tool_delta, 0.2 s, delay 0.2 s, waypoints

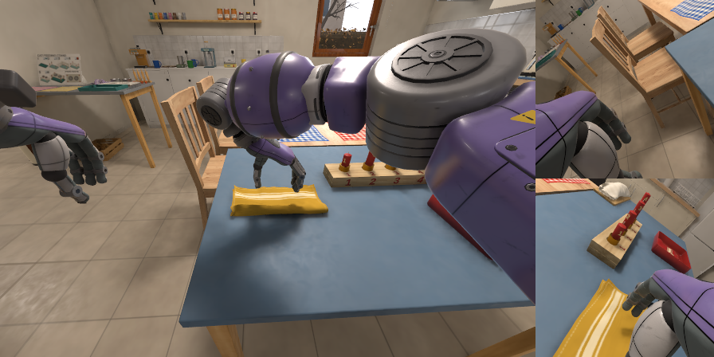R 22 275 376, 1 100 0, 100 -1 6, 76, tips 15 1 124, 21 92 125, 4 92 126, -13 93 122. L -296 184 244, 0 100 0, 26 0 -97, 36, tips 15 -21 124, 21 -72 125, 4 -72 125, -13 -73 122. Base. Camera 337, 0 57 82, 100 0 0

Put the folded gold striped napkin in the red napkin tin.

R500499534500500501500t500500500i500500500m500500500r500500500 L500500500498501499501t500500500i500500500m501499500r500500500 B500500500
